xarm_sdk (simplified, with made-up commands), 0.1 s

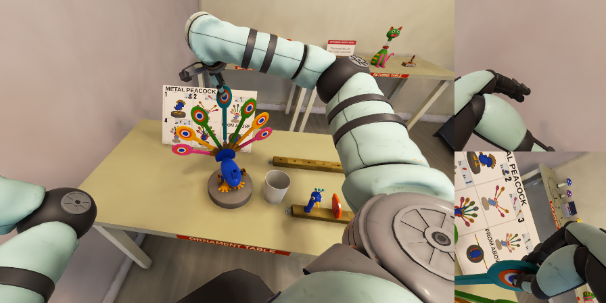R 537 -275 413, -6 -33 -94, 95 -31 5, 2, tips 13 30 104, 18 43 106, 3 45 105. L 408 447 570, 94 29 -20, 32 -93 17, 81, tips 13 10 103, 18 -89 104, 3 -89 105. Base. Head -28 43. Camera 68 -40 649, 65 -35 -68, -47 -88 0
right.set_servo_cartesian([537.3, -275.0, 413.2, 177.0, 19.6, 70.8])
right.set_gripper_position(17)
right.move_thumb(12.6, 29.6, 104.0)
right.move_index(18.3, 42.6, 105.6)
right.move_middle(3.1, 45.1, 105.0)
left.set_servo_cartesian([407.6, 447.5, 570.2, 138.5, -74.8, 59.4])
left.set_gripper_position(850)
left.move_thumb(12.7, 10.3, 103.3)
left.move_index(17.8, -89.0, 104.3)
left.move_middle(3.4, -89.5, 105.3)
base.move(0.0, 0.0, 0.0)
head.move(-28.1, 42.7)

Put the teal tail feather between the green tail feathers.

right.set_servo_cartesian([537.2, -274.6, 401.5, 177.0, 19.1, 70.8])
right.set_gripper_position(0)
right.move_thumb(16.7, 44.4, 98.4)
right.move_index(17.0, 36.9, 103.3)
right.move_middle(3.4, 41.8, 103.0)
left.set_servo_cartesian([408.0, 447.3, 570.1, 138.3, -74.8, 59.6])
base.move(-0.1, 0.0, 0.0)
